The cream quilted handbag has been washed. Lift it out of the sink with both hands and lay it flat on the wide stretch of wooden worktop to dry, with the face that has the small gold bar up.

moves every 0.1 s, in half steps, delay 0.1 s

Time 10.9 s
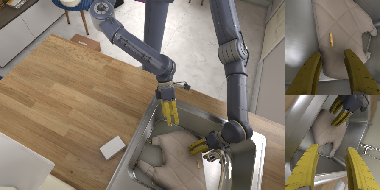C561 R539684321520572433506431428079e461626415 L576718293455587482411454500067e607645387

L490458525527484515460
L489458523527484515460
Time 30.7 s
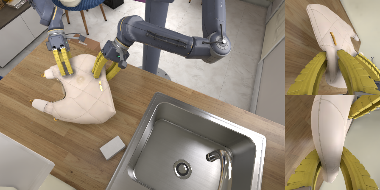C561 R426656358527562426517421441026e368603473 L459655356444572460429433479027e578632378

R437550526 L440550527e448494503
R451554523 L453554524e459510509
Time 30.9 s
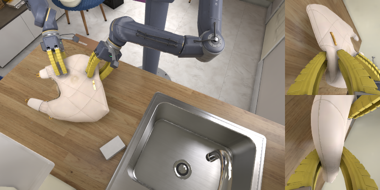C561 R418660361527562426517421441026e366604479 L451660360444572460429433479027e571630378

R463554520 L467552521e468526512
R478548515 L481550518498502501500e482532513
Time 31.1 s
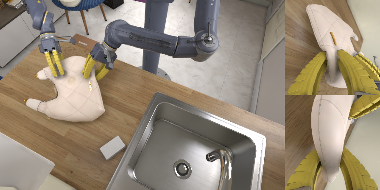C561 R413666363527562426517421441026e365606483 L446666362444572460429433479027e566630379

R488544513 L490546514e493522509
R497538510 L500540511e499508503
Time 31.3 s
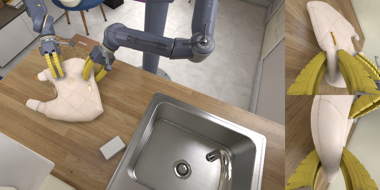C561 R411672365527561426517421441026e364608484 L444671364444572459429433479027e564633380

R501532508500500500500 L503534507e504500499
R502526506 L505528507e504496499
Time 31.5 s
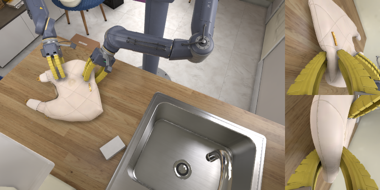C561 R411676366527561426517421441026e364611485 L444675365444572459429433479027e564635381

R502520506 L504522505e503494497
L503512503
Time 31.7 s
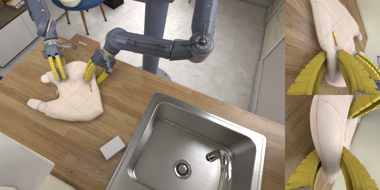C561 R411679367527561425517421441026e364613486 L445678366443572459429432479027e564634380

hold
hold
